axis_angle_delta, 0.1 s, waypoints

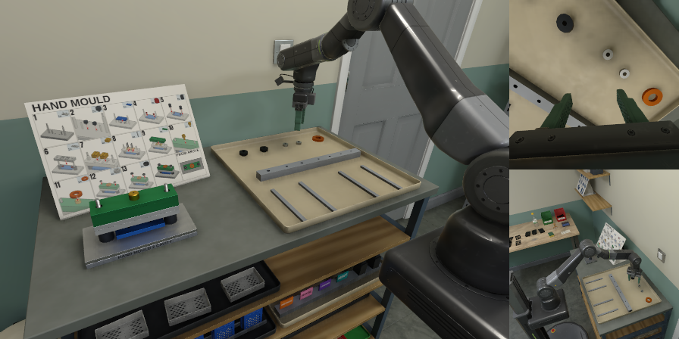R 746 -65 115, 0 0 -100, 71 -70 -1, 68. Base. Camera -113 575 499, 77 -42 -48, -46 -89 3

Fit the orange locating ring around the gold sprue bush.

position: 2.8 -7.3 -0.8; rotation: -0.84 -0.18 0.52 0.8
base: 0.0 0.0 -0.1
